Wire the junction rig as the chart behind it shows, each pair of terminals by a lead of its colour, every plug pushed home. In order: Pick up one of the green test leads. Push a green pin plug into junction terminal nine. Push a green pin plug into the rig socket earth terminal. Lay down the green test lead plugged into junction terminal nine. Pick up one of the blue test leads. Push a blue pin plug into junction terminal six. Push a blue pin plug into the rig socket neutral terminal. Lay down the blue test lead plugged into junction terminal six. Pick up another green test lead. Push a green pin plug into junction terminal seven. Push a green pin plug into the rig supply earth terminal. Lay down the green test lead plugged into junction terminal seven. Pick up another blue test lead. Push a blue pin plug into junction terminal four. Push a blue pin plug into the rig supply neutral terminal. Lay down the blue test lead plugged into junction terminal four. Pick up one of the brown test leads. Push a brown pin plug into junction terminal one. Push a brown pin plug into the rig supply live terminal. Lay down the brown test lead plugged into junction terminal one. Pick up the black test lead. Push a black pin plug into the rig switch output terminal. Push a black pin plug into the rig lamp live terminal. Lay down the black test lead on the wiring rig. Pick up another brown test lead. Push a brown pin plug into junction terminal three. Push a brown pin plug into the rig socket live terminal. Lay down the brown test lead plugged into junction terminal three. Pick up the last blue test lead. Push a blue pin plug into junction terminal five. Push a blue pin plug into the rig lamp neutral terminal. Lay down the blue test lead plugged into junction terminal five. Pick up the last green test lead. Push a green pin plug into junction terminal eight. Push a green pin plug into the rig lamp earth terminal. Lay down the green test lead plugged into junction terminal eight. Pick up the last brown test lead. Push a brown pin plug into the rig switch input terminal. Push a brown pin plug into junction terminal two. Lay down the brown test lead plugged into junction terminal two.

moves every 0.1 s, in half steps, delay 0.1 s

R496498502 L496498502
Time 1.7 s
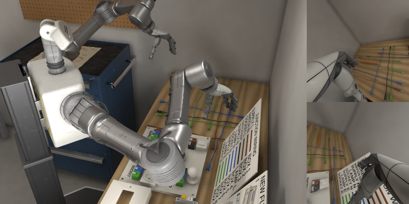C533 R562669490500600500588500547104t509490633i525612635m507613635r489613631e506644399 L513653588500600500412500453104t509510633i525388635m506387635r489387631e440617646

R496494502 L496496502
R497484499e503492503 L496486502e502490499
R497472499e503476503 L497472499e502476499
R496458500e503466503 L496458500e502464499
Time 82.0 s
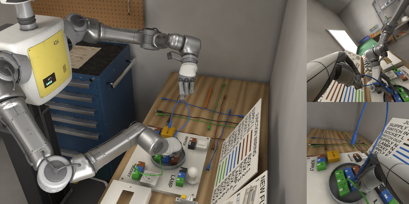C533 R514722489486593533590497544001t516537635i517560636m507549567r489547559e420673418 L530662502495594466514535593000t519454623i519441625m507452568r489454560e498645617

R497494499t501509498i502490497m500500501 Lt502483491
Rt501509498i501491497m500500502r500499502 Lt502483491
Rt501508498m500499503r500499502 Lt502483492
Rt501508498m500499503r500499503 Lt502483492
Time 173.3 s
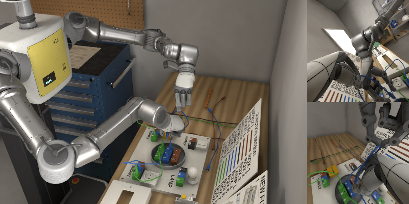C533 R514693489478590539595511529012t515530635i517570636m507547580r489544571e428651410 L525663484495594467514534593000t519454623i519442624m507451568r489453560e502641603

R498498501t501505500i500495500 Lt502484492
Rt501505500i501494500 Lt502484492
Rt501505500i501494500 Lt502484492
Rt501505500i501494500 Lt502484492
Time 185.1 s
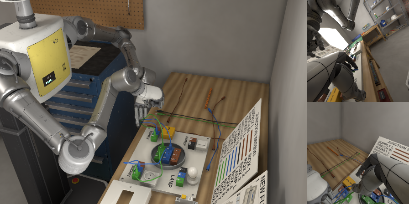C533 R501683524499593536600500503014t515530634i516572635m507547580r489544571e437664430 L483721546495594467514534593047t512492633i516405635m507453580r489457571e455658661

L503476497
L505472496
L505468496
L507466495
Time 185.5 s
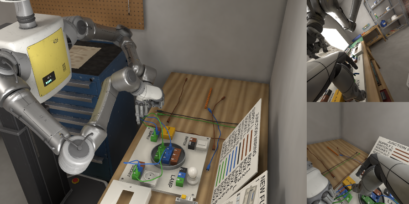C533 R501683524499593536600500503014t515530634i516572635m507547580r489544571e437664430 L484716546495594467514533593047t512492633i516405635m507453580r489457571e456655662

L507464497
L507462497
L507462495
L507462495
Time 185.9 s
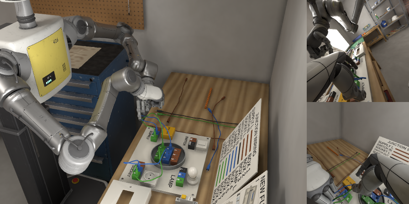C533 R501683524499593536600500503014t515530634i516572635m507547580r489544571e437664430 L486709545495594467514534593047t512492633i516405635m507453580r489457571e458652662

L505464496
L501466497
L497474499
L497482499
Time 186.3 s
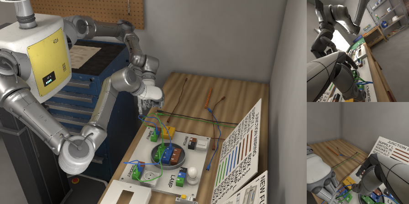C533 R501683524499593536600500503014t515530634i516572635m507547580r489544571e437664430 L487702545495594467514533593047t512492633i516405635m507453580r489457571e460648663

L497490499
hold
hold
L502478506501496502500t500499499i500501499
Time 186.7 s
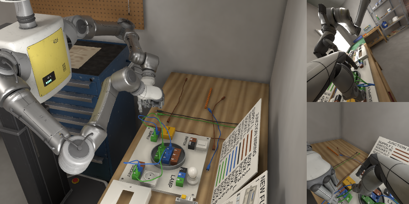C533 R501683524499593536600500503014t515530634i516572635m507547580r489544571e437664430 L487700545495594467514534593047t512492633i516405635m507453580r489457571e460647663

L512456517503490503500t501495496i500505496
L528440536507486510500t502492492i500508492
L545436555510482518500t502491490i500509490
L558446569513478521500t502491493i500509493
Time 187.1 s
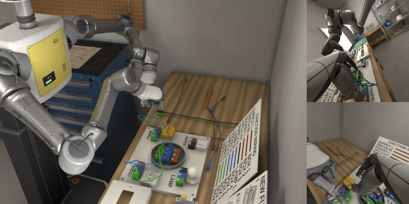C533 R500683524499593536600500503014t515530634i516572635m507547580r489544571e437664430 L491692550493595469505531595036t513485627i516413629m507453580r489457571e460635667

L563464576515476520500t502491497i501509497
L561482576513470514500t501493499i501510499e487436516
L556492576512466508500t501495500i501510500
L549500570514464503500i501506500
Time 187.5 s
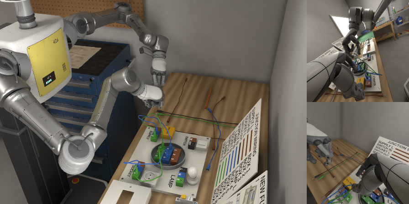C533 R501683524499593536600500503014t515530634i516572635m507547580r489544571e436664430 L504685566487596476483522596020t515475622i517425624m507453580r489457571e457621671

L546502563513464499500t501497500i501505500
L542506558512464497500t501495500i501504500
L541510556512464497500
L538516553513464499500t501495500
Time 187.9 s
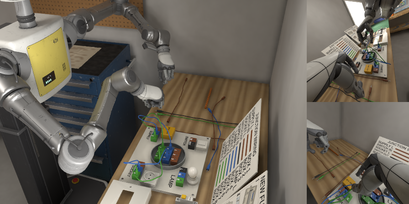C533 R501683524499593536600500503014t515530634i516572635m507547580r489544571e436664430 L515686580492598481459514590012t516471622i519432624m507453580r489457571e453611673

L536522550511464500500t500499500i500501499
L536532548512464497500t500496499i500505498m500500499r500500499
L535540546512464497500t500499500i499500500m499500500r501500500
L531552543513464499500t500498500i500502500r501500500
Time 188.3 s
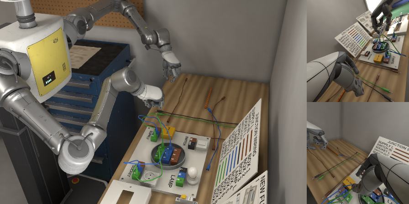C533 R501683524499593536600500503014t515530634i516572635m507547580r489544571e436664430 L523692591496599488437507577007t517467622i519435623m507453580r489457571e451612674

L528562540513464499500i500498501m500500501r500500501
R497498499 L526578535512464497500r499500500
L522588532512464497500
L520596526512466497500
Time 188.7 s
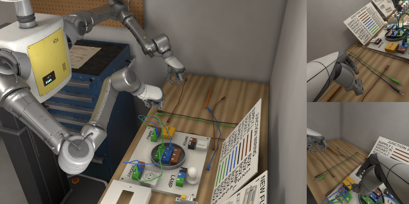C533 R501683524499593536600500503014t515530634i516572635m507547580r489544571e436664430 L530706599498600495419501559007t517466622i519433624m507453580r489457571e449631674

L515592520509470496500
L510574513507478497500
L504548509506486498500
L501522502
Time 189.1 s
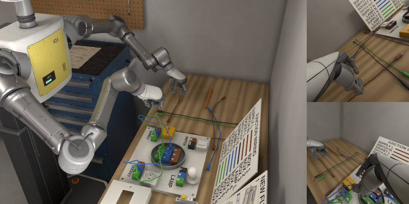C533 R501683524499593536600500503014t515530634i516572635m507547580r489544571e436664430 L533723604499600500410499543007t517466622i519433624m507453581r489457571e446649670

hold
hold
hold
L493516490
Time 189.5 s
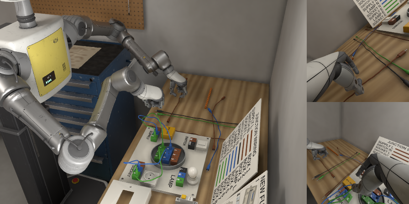C533 R501683524499593536600500503014t515530634i516572635m507547580r489544571e436664430 L534725604500600501409499541007t517466622i519433624m507453581r489457571e446650670

L488534483
L488548481497502499500
L488550483
L491542489
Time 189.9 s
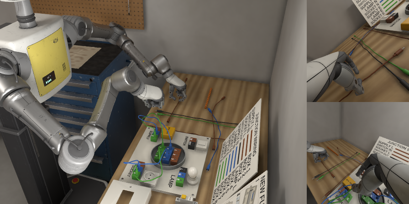C533 R501683524499593536600500503014t515530634i516572635m507547580r489544571e436664430 L532733602500600500409500542007t517466622i519433624m507453581r489457571e444658667

L493526494
L497510499
L497502499
hold
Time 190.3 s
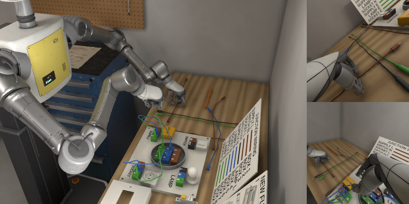C533 R500683524499593536600500503014t515530634i516572635m507547580r489544571e436664430 L532737601500600500409500542006t517466622i519434623m507453581r489457571e443661665

hold
Lt501497500i500503500
Lt501496500i500504500
Lt501496500
Lt501496500i500504501
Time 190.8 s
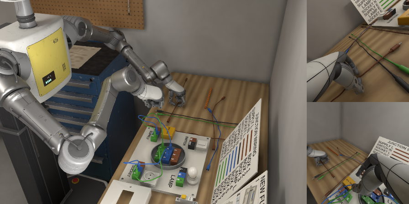C533 R501683524499593536600500503014t515530634i516572635m507547580r489544571e436664430 L532738600500600500409501542001t518462622i519437623m507453580r489457571e443661665

Lt500496500
Lt501496500i501504501
L496502502t501496500i501504500
Lt501496500i501504500
